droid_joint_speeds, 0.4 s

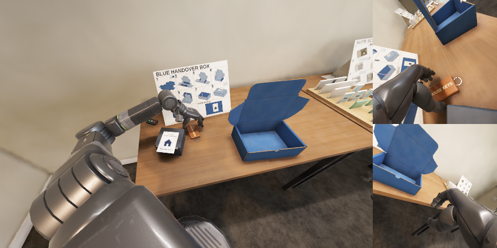R joints 50 70 -43 122 60 -47 23, 497 -241 940, 30 15 -94, 83 44 33, 30, tips 15 24 124, 24 69 125, 7 69 125, -10 40 66, -21 39 60. L joints 18 65 -11 111 72 -65 -7, 447 346 837, -1 1 -100, -86 51 1, 77, tips 15 -4 125, 21 -102 126, 4 -89 125, -12 -92 122, -27 -83 111. Torso joints 239. Base. Head 41 42. Camera 99 55 1329, 50 49 -71, 65 -76 -6

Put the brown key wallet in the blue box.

[0.00, 0.00, 0.00, 0.00, 0.00, 0.00, 0.00, 0.68, 0.000, 0.000, 0.000, 0.000, 0.000, 0.000, 0.000, 0.000, 0.000, 0.000, 0.000, 0.000, 0.000, 0.000, 0.000, -0.05, -0.04, -0.03, -0.04, -0.05, 0.07, -0.03, 0.29, 0.000, -0.011, 0.000, 0.000, 0.000, 0.000, 0.000, 0.015, 0.000, 0.000, 0.014, 0.000, 0.000, 0.000, 0.000, 0.000, 0.000, 0.000, 0.000, 0.00, 0.00]
